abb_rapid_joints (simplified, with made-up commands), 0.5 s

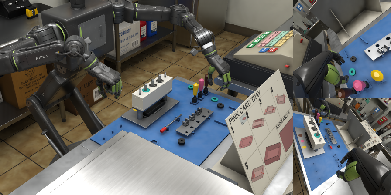R joints 112 74 -95 120 95 -65 14, 429 -250 220, 0 0 -100, 82 57 0, 15, tips 15 26 124, 15 68 125, 6 44 74, -10 40 66, -22 39 60. L joints 81 48 -83 89 59 -63 45, 605 254 89, -1 0 -100, -100 2 1, 44, tips 15 -18 125, 24 -77 125, 7 -76 126, -10 -40 66, -22 -39 59. Torso joints 380. Base. Camera 1179 -1021 908, -51 67 -55, 79 61 0
T_ROB_R: MoveAbsJ [111.6,74.0,-94.5,120.1,95.1,-64.6,13.8], v10, fine, tool0;
T_ROB_R: g_MoveTo 14.8;
T_ROB_R: Set_thumb [14.8,26.0,124.2];
T_ROB_R: Set_index [15.0,67.8,125.3];
T_ROB_R: Set_middle [6.2,43.6,73.8];
T_ROB_R: Set_ring [-10.1,39.8,66.1];
T_ROB_R: Set_little [-21.6,39.4,59.7];
T_ROB_L: MoveAbsJ [81.0,48.3,-82.5,88.5,59.3,-62.9,44.6], v10, fine, tool0;
T_ROB_L: g_MoveTo 43.8;
T_ROB_L: Set_thumb [15.2,-17.7,124.5];
T_ROB_L: Set_index [24.2,-76.6,125.0];
T_ROB_L: Set_middle [6.7,-76.5,125.5];
T_ROB_L: Set_ring [-10.1,-40.4,65.7];
T_ROB_L: Set_little [-21.7,-39.4,59.4];
Set_torso [380.1];
Set_base [0.0,0.0,0.0];

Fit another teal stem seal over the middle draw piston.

T_ROB_R: MoveAbsJ [111.5,74.1,-94.6,120.2,95.0,-64.5,13.8], v10, fine, tool0;
T_ROB_R: g_MoveTo 14.5;
T_ROB_R: Set_thumb [14.9,25.8,124.2];
T_ROB_R: Set_index [14.6,68.1,125.1];
T_ROB_R: Set_middle [6.5,43.7,73.6];
T_ROB_R: Set_ring [-10.2,40.6,65.4];
T_ROB_R: Set_little [-21.0,39.5,59.0];
T_ROB_L: MoveAbsJ [75.3,47.2,-85.4,86.6,53.2,-56.2,49.3], v150, fine, tool0;
T_ROB_L: Set_ring [-10.1,-40.4,65.8];
T_ROB_L: Set_little [-21.3,-39.3,58.8];
Set_torso [380.9];
